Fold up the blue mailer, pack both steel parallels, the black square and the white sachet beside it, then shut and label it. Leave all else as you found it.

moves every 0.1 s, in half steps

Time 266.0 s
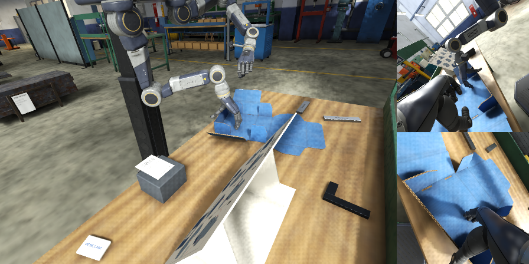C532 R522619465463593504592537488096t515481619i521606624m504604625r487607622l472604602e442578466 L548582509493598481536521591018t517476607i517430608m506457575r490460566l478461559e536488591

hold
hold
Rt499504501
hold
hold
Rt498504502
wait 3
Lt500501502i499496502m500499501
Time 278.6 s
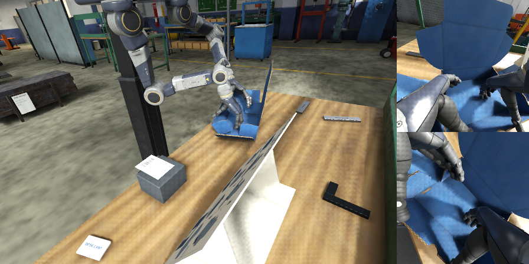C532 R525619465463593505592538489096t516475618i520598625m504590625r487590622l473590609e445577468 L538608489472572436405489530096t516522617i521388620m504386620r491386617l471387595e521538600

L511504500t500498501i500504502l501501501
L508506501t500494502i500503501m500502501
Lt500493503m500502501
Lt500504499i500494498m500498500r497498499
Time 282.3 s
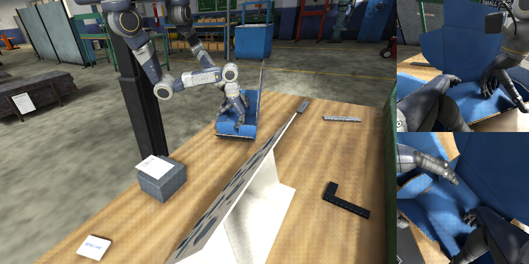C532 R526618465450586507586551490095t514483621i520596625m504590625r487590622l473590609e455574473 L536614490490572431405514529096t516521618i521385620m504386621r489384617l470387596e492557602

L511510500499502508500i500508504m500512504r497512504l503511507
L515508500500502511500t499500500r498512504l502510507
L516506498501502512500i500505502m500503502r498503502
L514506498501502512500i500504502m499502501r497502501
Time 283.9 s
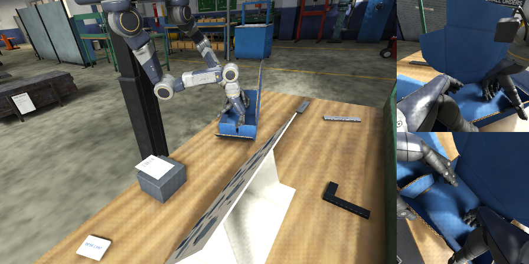C532 R527618465450586507586551490086t515491624i520595626m504590625r487590622l473590609e456574473 L539612490486572432405509529094t516511623i520401626m505402625r492408622l470399604e501552603

Lt499491502i500503501m500503500l503505502
Lt499490504i500507500m499507500r496503500l503510504
Rt500507502i501496500m500497500r500497500l499499500 L505512498t499493503
Rt500507502i501495500m500496500 Lt499496501i501502498
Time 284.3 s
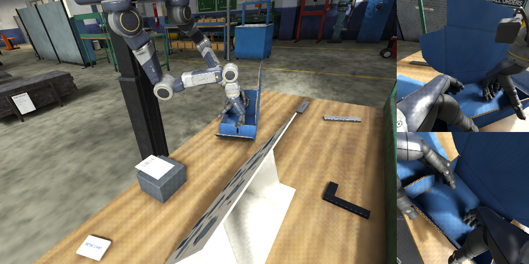C532 R527618465450587507586550490082t515494625i521594625m504588625r487588622l473587610e455574473 L539612490486572432405509529086t516510624i520409627m504408625r492412622l469403606e501552603

Rt500508502i500494500r500497500l500499500 Lt499495502i501498499m500501500
R486510496t500510502m500498500 Lt499495501i500497499l504507503
R491492496t500511502i500497500m500498500 Lt499495502i500497500
R493456497t500511501i500496500m500496500r500497500l499501499 Lt499496501
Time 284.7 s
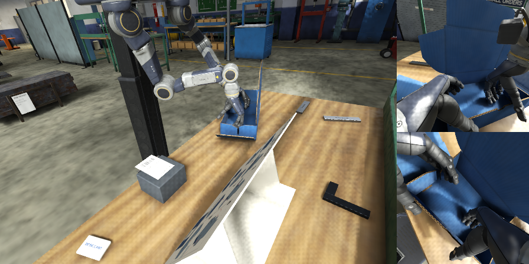C532 R525617464447584507584554490068t515503627i521587626m504585625r487586622l474584611e455574473 L540612490486572432405509529087t517510624i521406626m504409625r492412622l469404607e502552603

R491416500t500508500i500495500m500496500l499501499e519488517
R486406496499500497500t500508500i500495500m500496500r500496500l499500498 Lt498498501
R488434492t500493498i500496500r500497500l499504498
R492474494t500498498l499503498 Lm500499500
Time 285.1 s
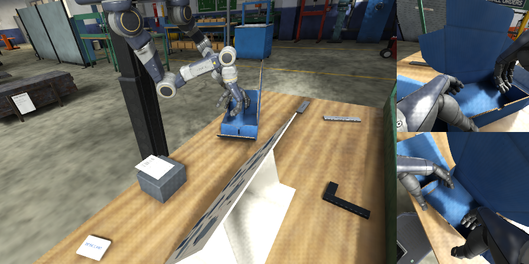C532 R523601464448585506585552490057t515509626i521581626m504581625r487582622l473583610e458573475 L540612490486572432405509529089t517511623i521405626m504409625r492412622l469405607e502552603

R497496497500498500500t500500498l499500499 Lt498497501
Rt500507499l500498500
R500502500500500500500t500508500i500494500m500497500
Rt501522497i500487498m500493499 Li500499500
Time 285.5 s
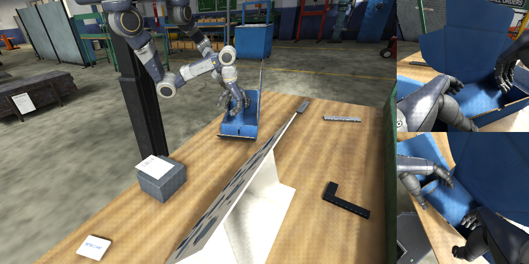C532 R523601463448585506585552490049t515514625i521577626m504579625r487581622l472583609e458573475 L540612490486572432405509529089t516510624i521405626m505408625r492412622l469405607e502552603

Rt500501500i500501500m500501500
L498500499500500500500
hold
hold
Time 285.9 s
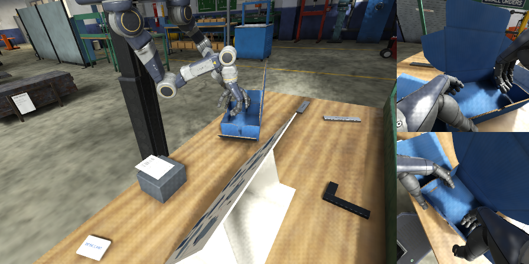C532 R523601463448585506585552490051t515514624i521580626m504580625r487581622l472583609e458573475 L540612490487573432405510529089t515510624i521404626m504408625r489411622l471408608e501552603

hold
Ll502500500
R495492498 L497504501
R491476491500500496500 L497508503499500506500
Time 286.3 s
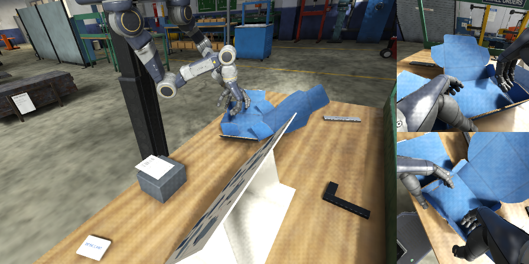C532 R522599463449586506585552490052t515513625i521580626m504581625r487581622l472583609e458573475 L540613490486572432405509529088t515509624i521404626m504408625r488411622l473408608e501552603

R487464476499500488500 L495508502499500508500
R481458454497498477500 Lr499500500
R477460430498498466500 L496504500r499500500
R475468414496498461500
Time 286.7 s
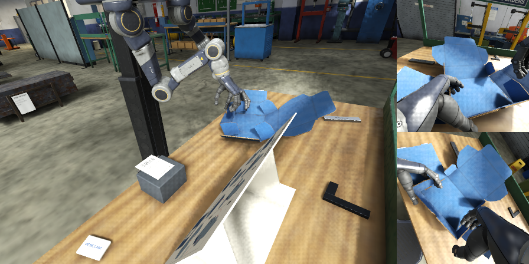C532 R519591451467594504594533490052t515513625i521580626m504581625r487581622l472583609e453575471 L540614491484571432405507529088t515509624i521404626m504408625r489408621l473408608e502552603

R474480407496498461500 Lr499500500
R472490406497500463500
R471502404496500470500
R469512403495502476500
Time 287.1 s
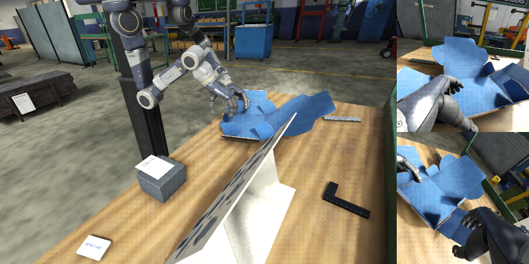C532 R515590430492600501599508490052t515513625i521580626m504581625r487581622l472583609e439579461 L539614490484571432405507529087t515509624i521404626m504408625r489408621l473408608e502552603

R470520405498504479500
R470528410497504481500
R474540420498502486500
R481558439499502488500
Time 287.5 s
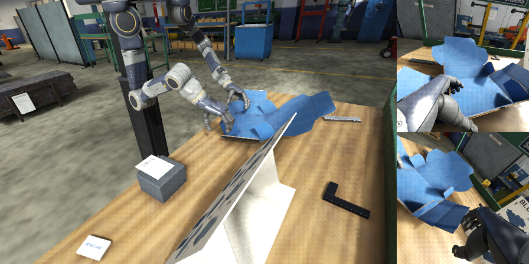C532 R510598411505600500599495488052t515513625i521580626m504581625r487581622l472583609e430579458 L539614490484571432405507529087t515509624i521404626m504408625r488408621l473408608e502552603

R487574461499502493500
R491590481e440492477
R497568501e450492480
R505504524498498499500
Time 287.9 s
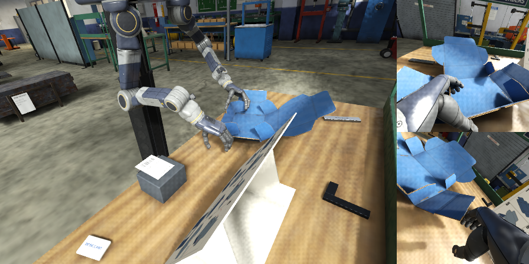C532 R509612408507600499599493487052t515513625i521580626m504581625r487581622l472583609e420578455 L539614490484571432405507529087t515509624i521404626m504408625r488408621l473408608e502552603

R511456540499494497500
R514446546500488496500 L497500501
R516452547501482494500
R517458549501478494500
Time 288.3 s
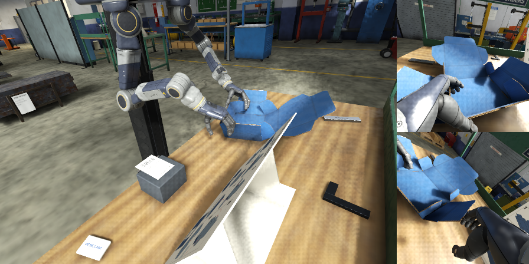C532 R513601418510599500599490498052t515513625i521580626m504581625r487581622l472583609e419578454 L539614490484571432405507529087t515508624i521404626m504408625r488407621l473408608e502552603

R516464551501476494500
R518470552501470494500i501501500
R520478553501464492500
R522486554501462492500
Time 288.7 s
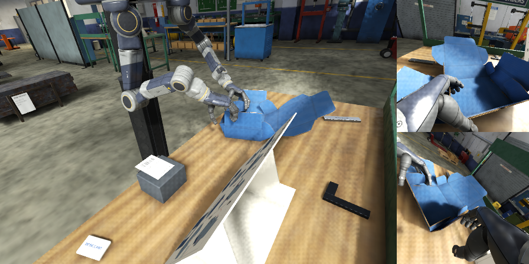C532 R517595430516599503596484522052t515513625i521580626m504581625r487581622l472583609e424579455 L539614490484571432405507529087t515509624i521404626m504408625r488407621l473408608e502552603

R522494549502462495500
R520504538502460496500
R518512528502458496500
R518512523502458496500i500500499
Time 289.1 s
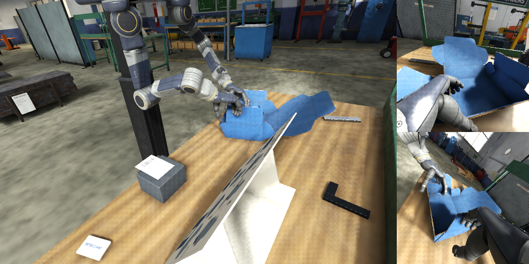C532 R522597438517598510584481550052t515513625i521580626m504581625r487581622l472583609e436579460 L539614490484571432405507529087t515509624i521404626m504408625r488408621l473408608e502552603

R518512523504456495500
R517516521504454495500
R518520519503454497500
R519524517503454499500i500502501
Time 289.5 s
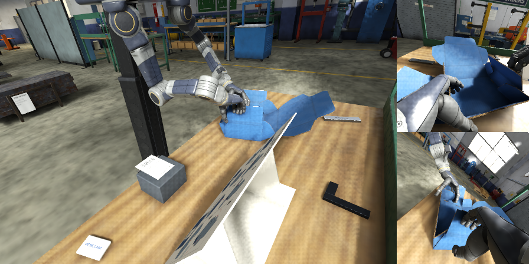C532 R527600443515597519562476575051t515513625i521579624m504581625r487581622l472583609e452577463 L539614491484571432405507529088t515509624i521404626m504408625r488408621l473408608e502552603

R518526515501456498500i500503501e567480493
R517528512500458500500
R514528508500462500500
R511528505498468499500
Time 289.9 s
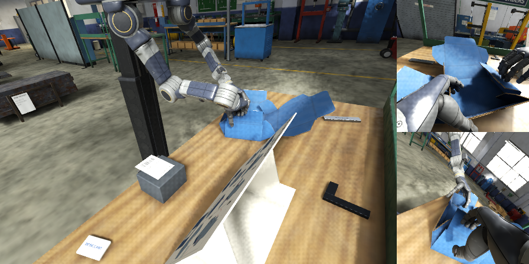C532 R530606445509597524535475590053t515513625i521581625m504581625r487581622l472583609e465572460 L539614491484571432405507529088t515509624i521404626m504408625r488408621l473408608e502552603

R507530508498478499500i501501501
R504530511497490501500
R500524509i500499500
hold
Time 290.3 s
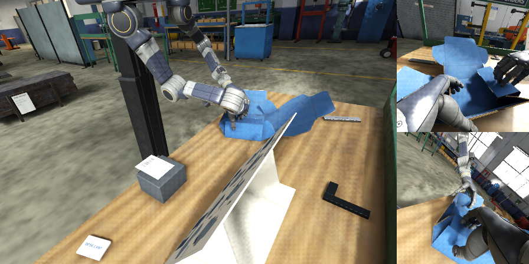C532 R531611447507597524528475593052t515513625i521581626m504580624r487581622l472583609e468571458 L539614491484571432405507529088t515510624i521404626m504408625r488407621l473408608e501552603

R499508502i500499499m499502502
hold
hold
hold
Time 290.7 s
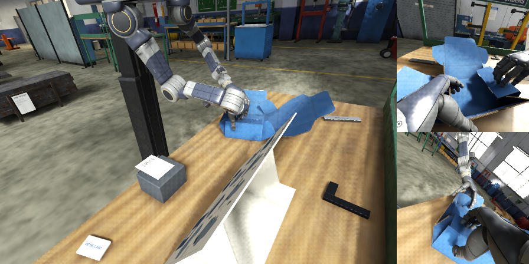C532 R531611447507597524528475593052t515513625i521581625m504581625r487581622l472583609e467571458 L539614491484571432405507529088t515510624i521404626m504408625r488408621l473408608e501552603

R498510499487502505500t500505500i500495500m500495500r500495500l500495500
R497518501474502508500
R497522501467502509500t500505500i500495500m501500500r500495500l500495500
R498524499469502510500t500504500i500501500m500501500r500495500l500495500
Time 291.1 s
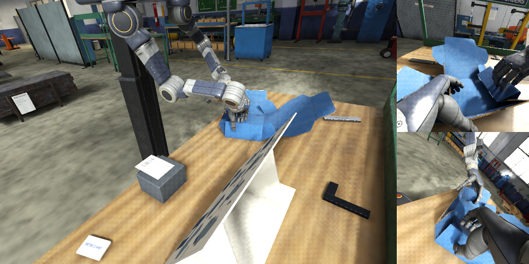C532 R531614447502600506529493596045t515518625i521577625m504579625r487576622l472577609e465572460 L539614491484571432405507529089t515510624i521404626m504408625r488407621l473408608e501552603

R498524495474502508500t500504500r500495500l500495500
R497522492481502507500t500504500r500499500l500495500
R494522489487502505500t500504500r500499500l500495500
R493528486491504505500t500504500i500500501m500500501r500499500l500495500
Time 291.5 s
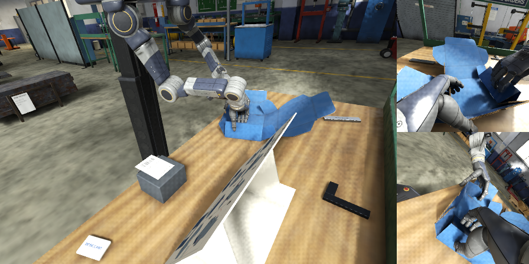C532 R532615447500600496528504596043t515523625i521581625m504582625r488576622l472570609e465573461 L539614491484571432405507529088t515510624i521404626m504408625r488407621l473408608e502552603

R490532482t500504500m500500501r500499500l500495500
R489534480t500504499i500499500m500500501r500499500l500495500
R488534479t499504500i499500500m500499500r500500501l500495500
R488534477496504505500m500499500r500500501l500495500
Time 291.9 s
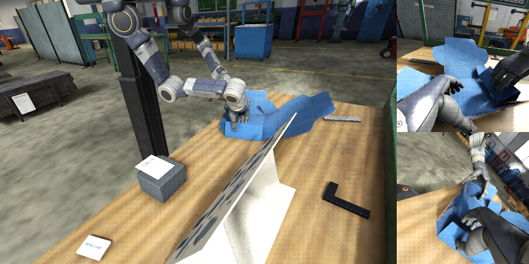C532 R531616446502600498528502596044t515528624i521586625m504587625r488581622l472565609e465573460 L539614491484571432405507529088t515510624i521404626m504408625r488407621l473408608e502552603

R488534477t500503500i500499500m500499500r500500501l501500500
R487532475497504507500t501504498i500495500r500499500l501517500
R487528476t501505498m500497500
R488524479497506507500r500499500l500511499
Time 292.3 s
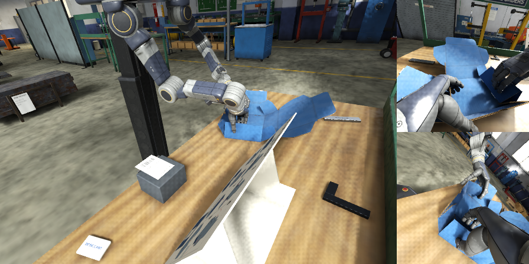C532 R531617444502600500528499596043t516531623i521589625m504589625r487584622l473581610e465573459 L539614491484571432405507529089t515510624i521404626m504408625r488407621l473408608e502552603

Rl500503499 Lr499501500
hold
Rr500499500
hold
hold
